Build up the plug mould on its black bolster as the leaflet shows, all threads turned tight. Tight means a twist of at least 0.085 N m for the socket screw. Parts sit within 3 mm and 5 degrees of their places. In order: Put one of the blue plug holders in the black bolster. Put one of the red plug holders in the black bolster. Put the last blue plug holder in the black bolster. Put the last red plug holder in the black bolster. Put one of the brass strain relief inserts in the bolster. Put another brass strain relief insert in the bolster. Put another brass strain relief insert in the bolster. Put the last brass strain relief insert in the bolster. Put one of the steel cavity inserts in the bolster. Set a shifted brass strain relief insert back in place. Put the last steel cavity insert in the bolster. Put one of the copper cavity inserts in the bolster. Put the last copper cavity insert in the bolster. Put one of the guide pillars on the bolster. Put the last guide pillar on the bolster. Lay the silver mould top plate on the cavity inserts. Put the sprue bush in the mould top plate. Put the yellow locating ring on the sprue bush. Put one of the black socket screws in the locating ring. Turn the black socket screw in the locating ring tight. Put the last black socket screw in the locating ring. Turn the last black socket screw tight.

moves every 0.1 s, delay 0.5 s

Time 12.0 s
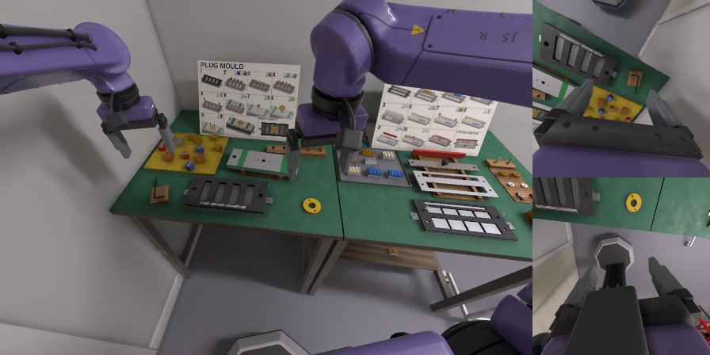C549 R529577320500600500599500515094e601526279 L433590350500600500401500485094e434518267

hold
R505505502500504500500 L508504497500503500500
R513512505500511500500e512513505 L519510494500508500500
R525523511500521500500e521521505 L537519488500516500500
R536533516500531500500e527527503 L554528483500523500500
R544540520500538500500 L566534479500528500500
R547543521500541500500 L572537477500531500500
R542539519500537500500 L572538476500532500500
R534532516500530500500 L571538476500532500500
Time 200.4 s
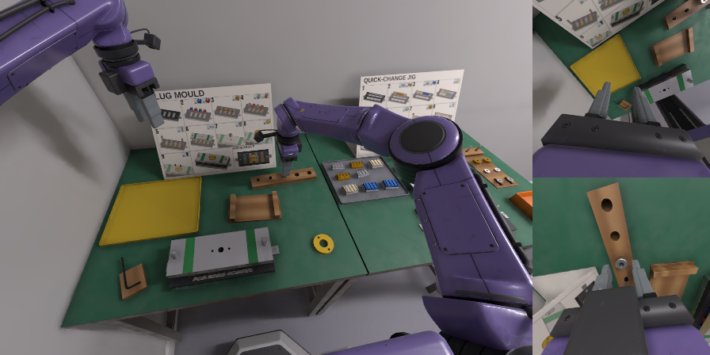C549 R521639380500600500515500401038e568560315 L437573358500600501585500447038e413538280

hold
hold
R500500500500500500462
hold
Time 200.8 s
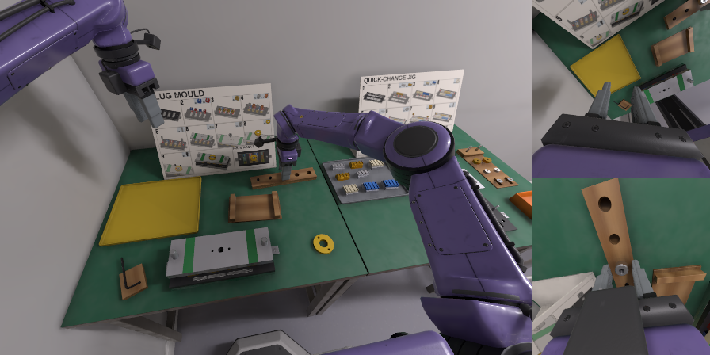C549 R521644380500600500515500401038e568563315 L437573358500600500585500447038e413538280

hold
hold
hold
hold
R500498500
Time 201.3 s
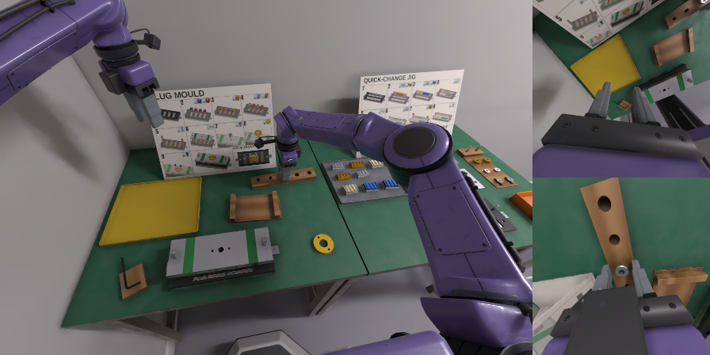C549 R521644380500600500515500401023e568563315 L437573358500600501585500447038e413538280

R500487500e497490499
R499474499e500483496
R496459494
R491453485
R481461468
R471476451
R462490438
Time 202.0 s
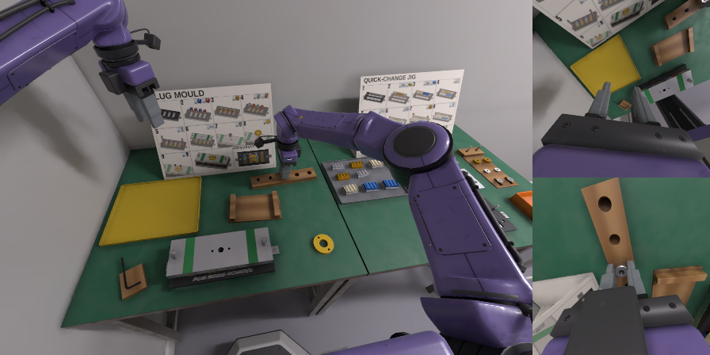C549 R521641380500600500515500401023e567561314 L437573358500600500585500447038e413538280

R459496432
R457499430
R457500429
R457500429
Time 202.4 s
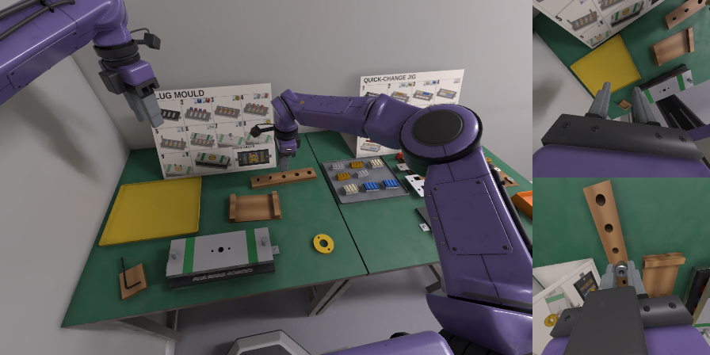C549 R516629372500600501515501401023e570551312 L437573358500600500585500447038e413538280

R457500429
R457500429e476487494
R457500429
R458500431
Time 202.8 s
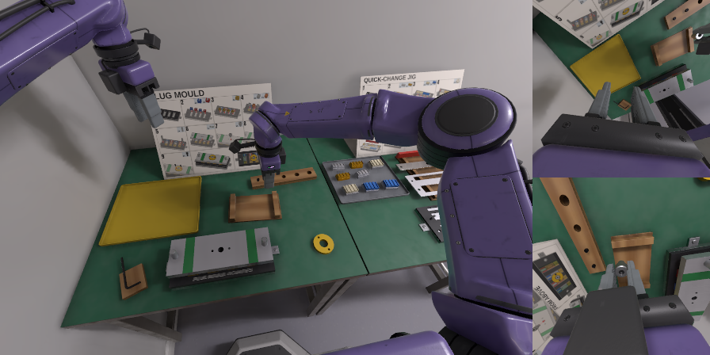C549 R502628351500600501515501401023e570545309 L437573358500600500585500447038e413538280

R460500434
R467502444
R474503457
R485502474
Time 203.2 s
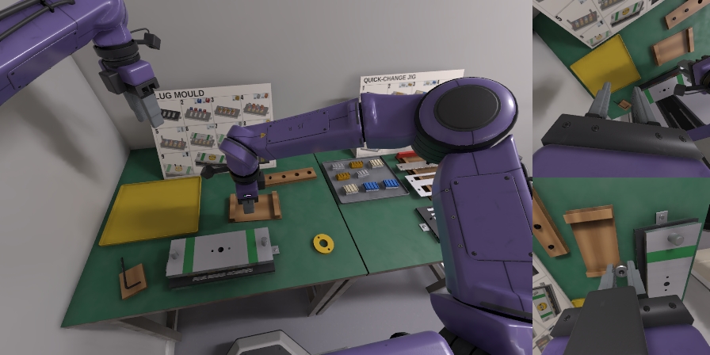C549 R488628329500600501515501401023e563541307 L437573358500600500585500447038e413538280

R492501487
R498500496
hold
hold
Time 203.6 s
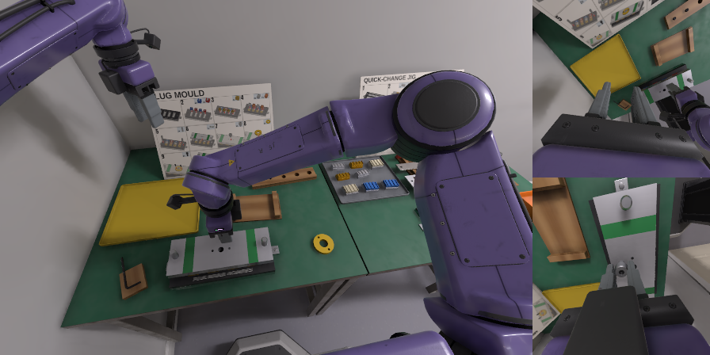C549 R477628310500600501515501401023e553539306 L437573358500600500585500447038e413538280

hold
R500500501
R499501501500501500500
R499503501
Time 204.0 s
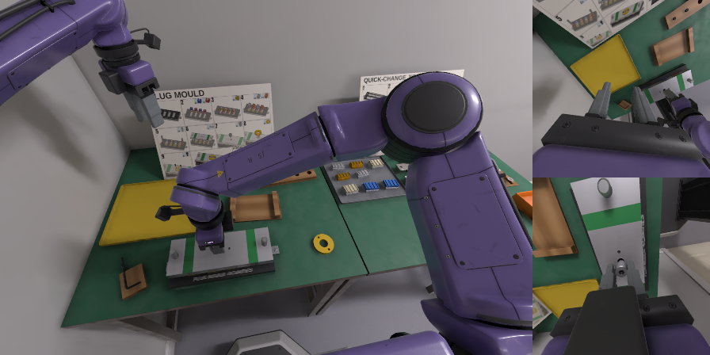C549 R474629307500600500515500401023e551540305 L437573358500600500585500447038e413538280

R499505501
R500506500
R500507500
R500507500
R500507500
R500509500
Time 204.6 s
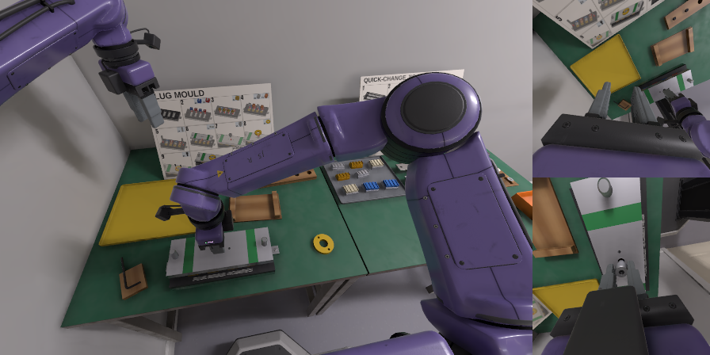C549 R474629307500600500514500401023e551540306 L437573358500600501585500447038e413538280

R500508500
R500507500
R500506500
R500504500
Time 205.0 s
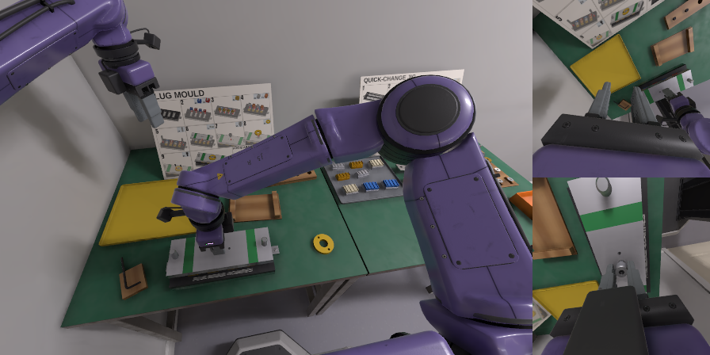C549 R474631307500600500514500401023e550541306 L437573358500600501585500447038e413538280

hold
R500501500
hold
hold
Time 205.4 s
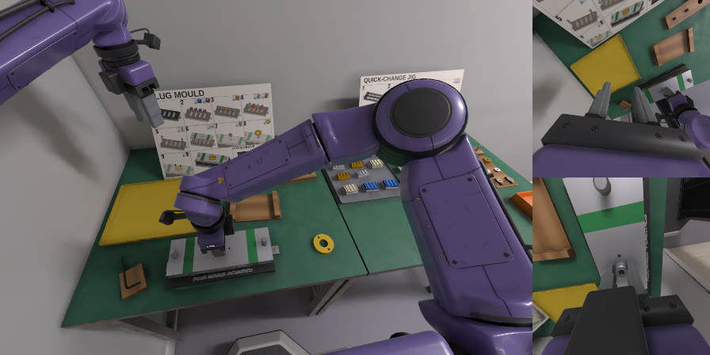C549 R474634307500600500514500401023e550542307 L437573358500600501585500447038e413538280

R500501500500500500540
R500501500500500500540
R500501500500500500539
hold
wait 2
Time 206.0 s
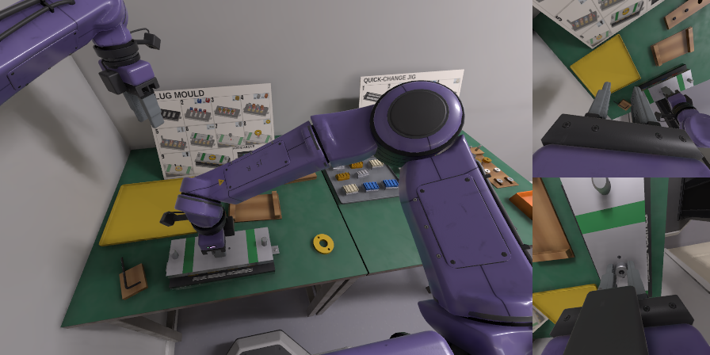C549 R474635307500600500514500401023e550543307 L437573358500600501585500447038e413538280

hold
hold
R500495500
R501483500
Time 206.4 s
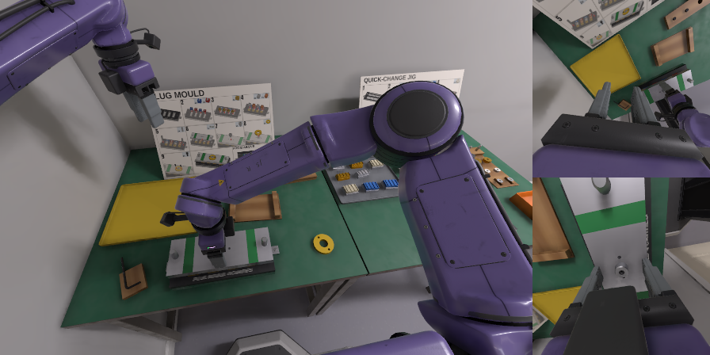C549 R474635307500600500514500401072e550543307 L437573358500600501585500447038e413538280

R510474502
R530473504e533481494
R552480507e551481494
R570490509e565485492
R578496510e572490489
R581500511
R581500511
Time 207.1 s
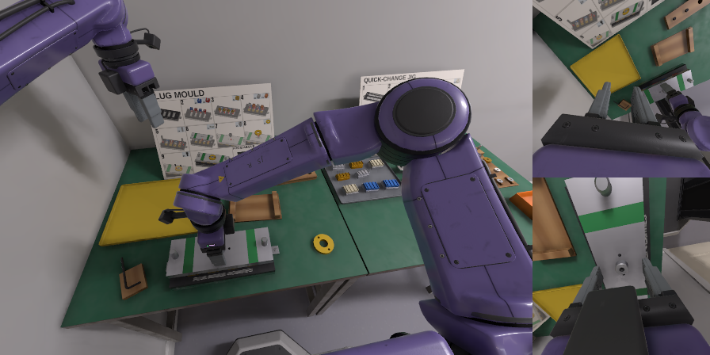C549 R476630307500600500514500401072e554540306 L437573358500600500585500447038e413538280

R581500510
R581500510
R582500510
R577505510
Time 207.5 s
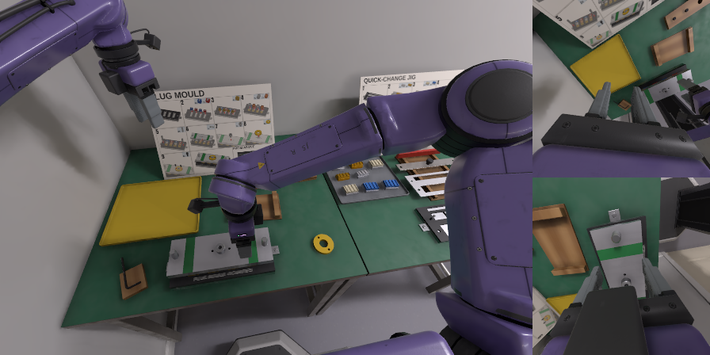C549 R497626310499600500514501401072e576535302 L437573358500600500585500447038e413538280

R565514508
R547526505
R528536503
R513541502
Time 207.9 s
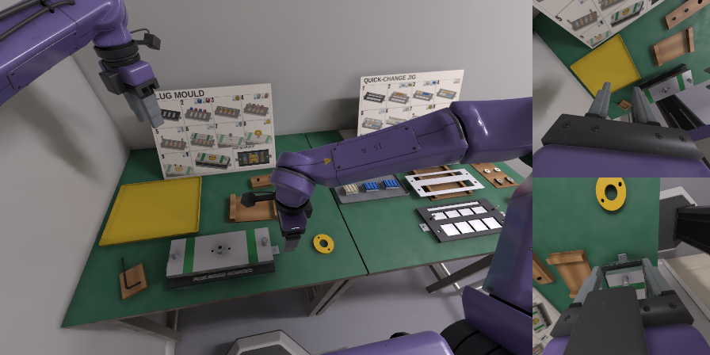C549 R522626313499600500514500401072e600538292 L437573358500600500585500447038e413538280

R504540501
R501533500
R500521499
hold
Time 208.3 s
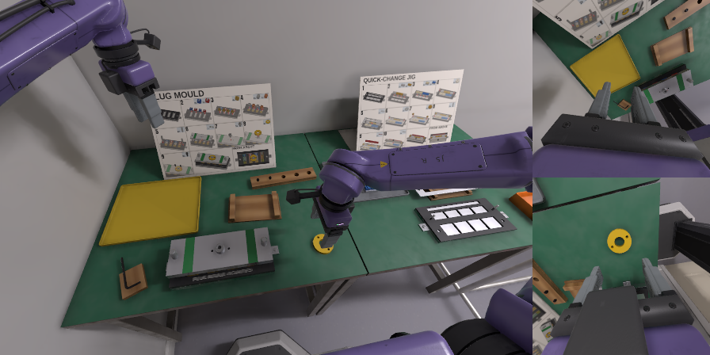C549 R542631316498600500514500401072e614544284 L437573358500600501585500447038e412538280

hold
hold
R500500500
hold
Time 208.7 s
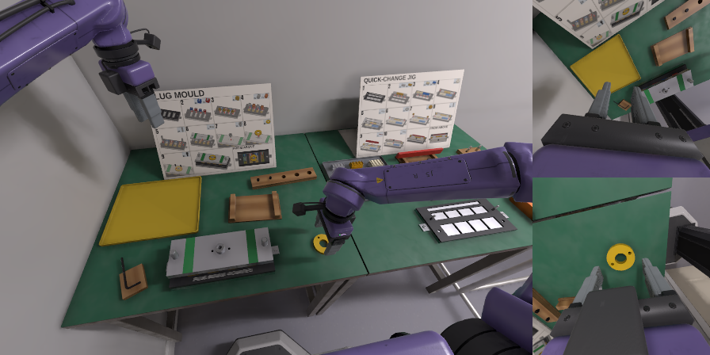C549 R544643316500600500514500401072e612547289 L437574358500600500585500447038e413538280

R502504501
R504510501
R504515501
R502517501
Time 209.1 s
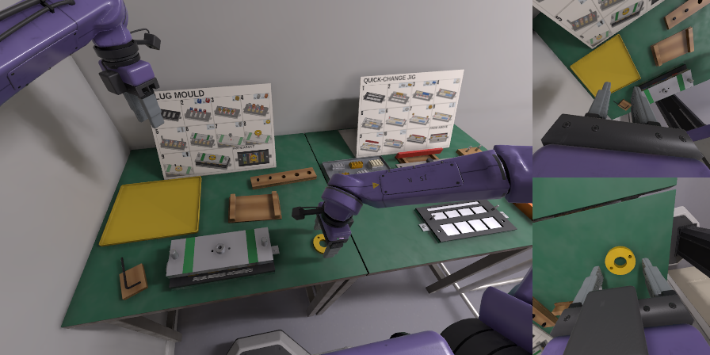C549 R544645316500600500514500401072e612548289 L437573358500600501585500447038e413538280

R501513501
hold
hold
hold
R500500500500499500460
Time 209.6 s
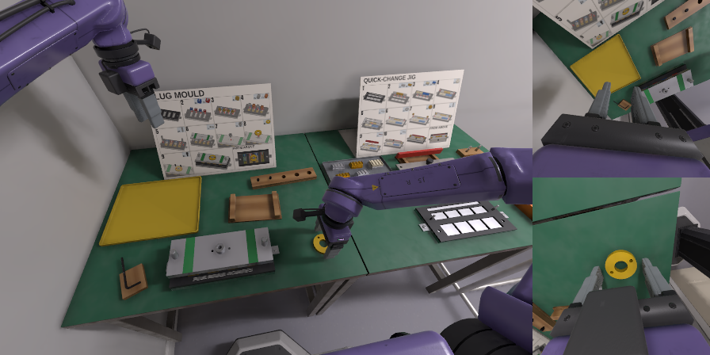C549 R545648316500600500514500401072e612549290 L437573358500600501585500447038e413538280

R500500500500499500460
R500500500500500500460
R500500500500500500490
R500500500500500500490
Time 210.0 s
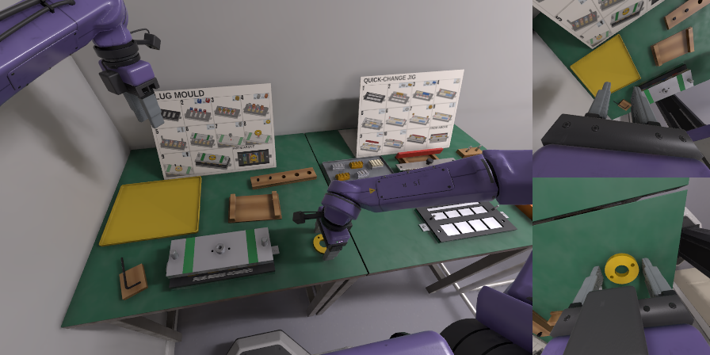C549 R545650316500600500514500401072e611550291 L437573358500600501585500447038e413538280

R500500500500500500490
R500499500
R500489500
R500477500
R499461500
R499451499
R493446498500497500500
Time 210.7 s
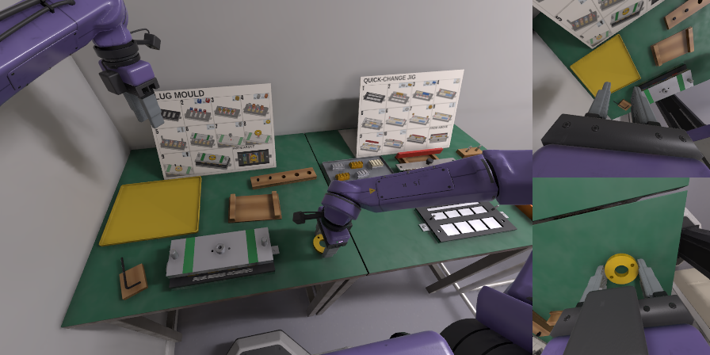C549 R545650316500600500515500401057e611550291 L437573358500600501585500447038e413538280

R484446498500493499500
R465459495500484499500
R445474493500475499500
R429489490499468500500
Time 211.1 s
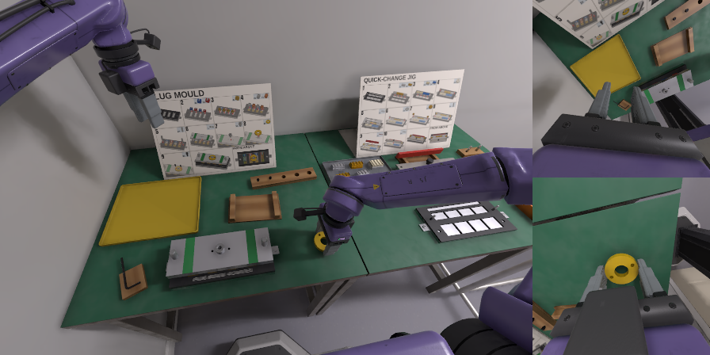C549 R545643316500600500514500401057e614547286 L437573358500600500585500447038e413538280

R421496488499465501500
R418499487499464501500
R418500486500463502500
R418500486500463502500e425499525
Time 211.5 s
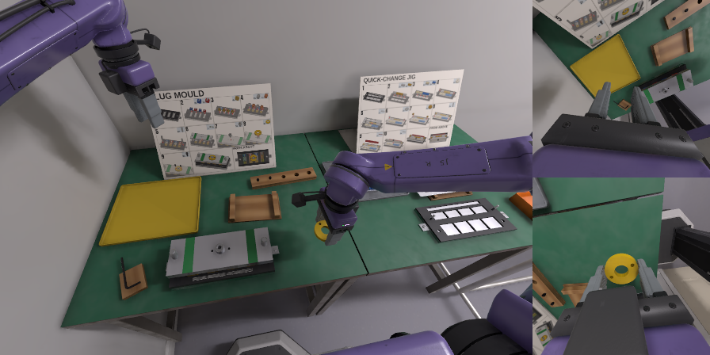C549 R539627316500600501524500403057e608540287 L437573358500600501585500447038e412538280

R418500487500463502500e425502519
R419501487500464501500
R422502488500465501500
R436508489500471501500
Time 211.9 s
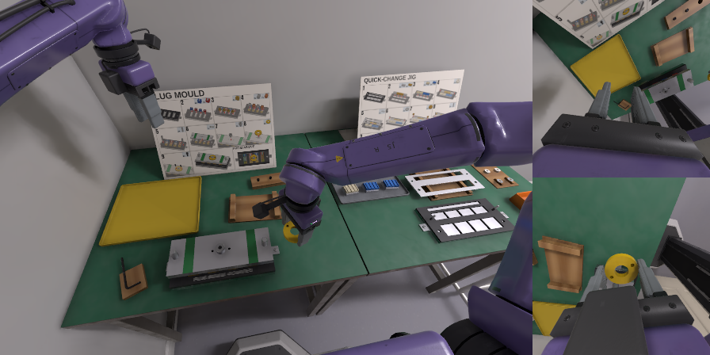C549 R515625313501600500558499418057e587535299 L437574358500600500585500447038e413538280

R454514492500479501500
R474514495500488501500
R488509498500494501500
hold
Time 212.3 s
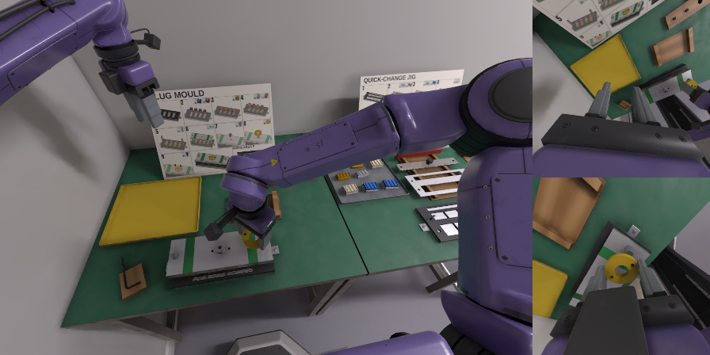C549 R490626309501600500585499447057e563537305 L437573358500600501585500447038e413538280

hold
hold
hold
R500501500500499500500
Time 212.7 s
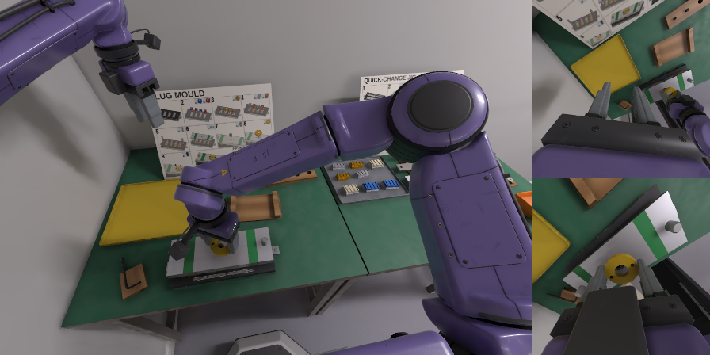C549 R475629307501600500595499468057e552541306 L437574358500600501585500447038e413538280

R499502500
R499504499500498500500
R499505499
R500506499
R501507500
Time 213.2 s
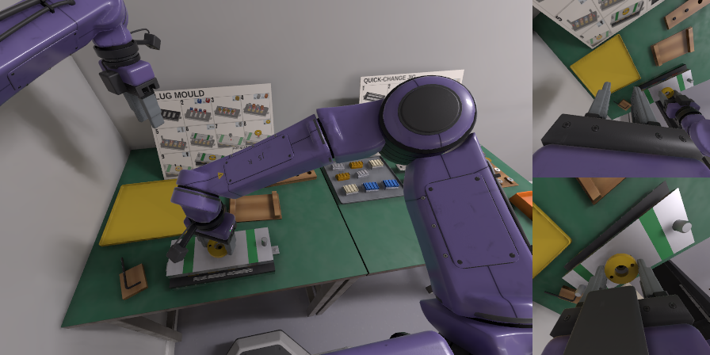C549 R475630307500600500595500470057e551541306 L437574358500600500585500447038e413538280

R501507500
R500508500
R500507499
R500506499
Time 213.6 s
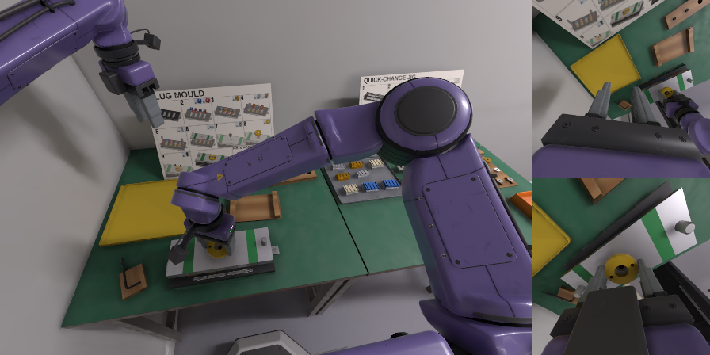C549 R474631307500600500596500471057e551542307 L437574358500600500585500447038e413538280

R500505499
hold
hold
hold
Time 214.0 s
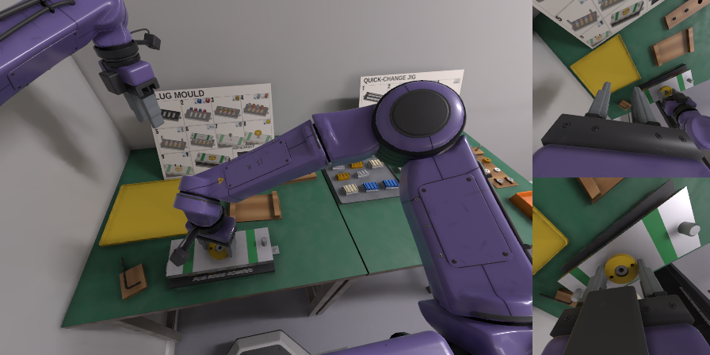C549 R474634307500600500596500471057e550543307 L437574358500600500585500447038e413538280

R500501500500500500510
R500501500500500500508
hold
R500500500
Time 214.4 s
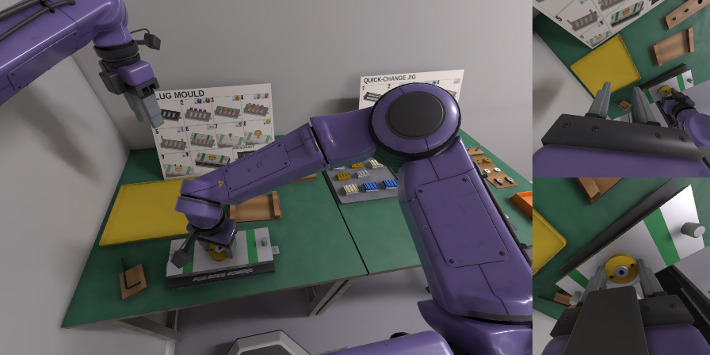C549 R474635307500600500596500471057e550544307 L437574358500600500585500447038e413538280

hold
hold
R500492500
R501479502
R505472516
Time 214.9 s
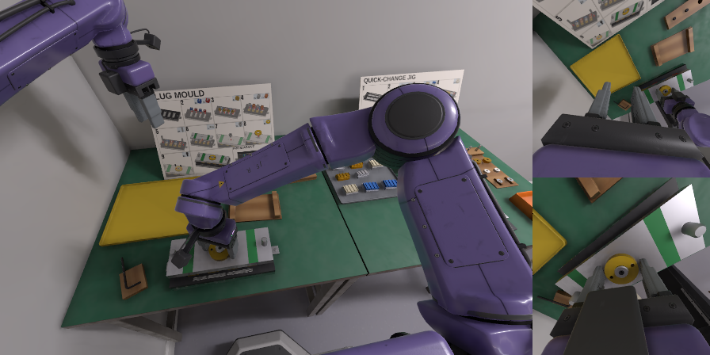C549 R474636307500600500596500471065e550544307 L437574358500600500585500447038e413538280

R513475539
R520484561500499500500
R524493575e519506506
R526498580500498500500e514510507
R527500582e508513507
R527500582
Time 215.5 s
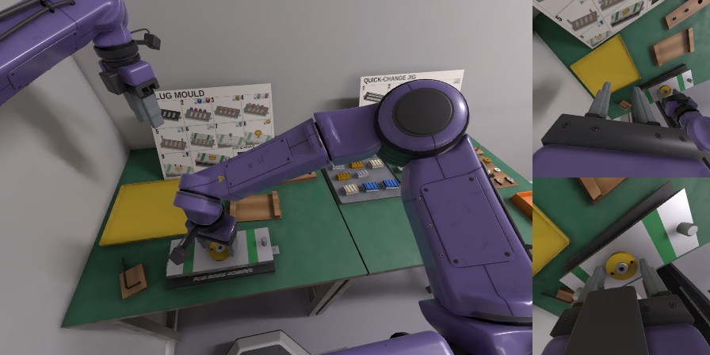C549 R475630309500600500596500471065e553541307 L437573358500600501585500447038e413538280

R527500582500498500500
R527500582
R527501583
R523508572501499500500
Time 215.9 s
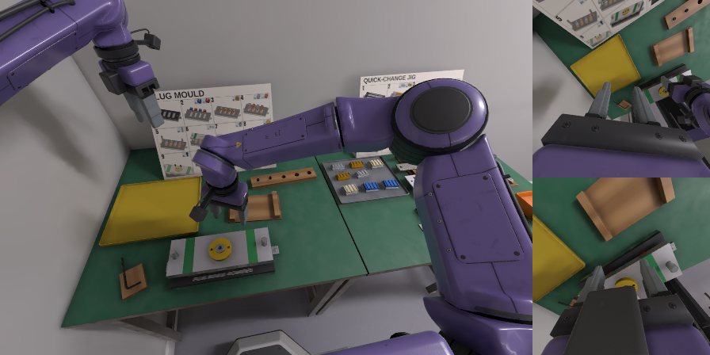C549 R482627332500600500596500473065e558544309 L437574358500600501585500447038e412538280

R517522553
R510534531
R505540514
R501533505
